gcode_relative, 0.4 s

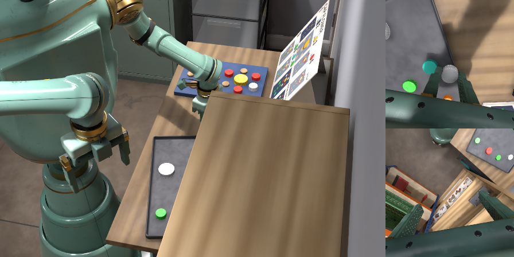R 482 -93 478, 0 0 -100, 0 100 0, 110. L 180 421 90, 0 -2 -100, -35 94 -2, 32. Base. Camera 1225 -389 1348, -58 42 -70, 61 79 -3

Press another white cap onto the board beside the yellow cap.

T2 G91 G1 X-58.7 Y74.7 Z0.1 A0.0 B0.0 C0.0 S22.1
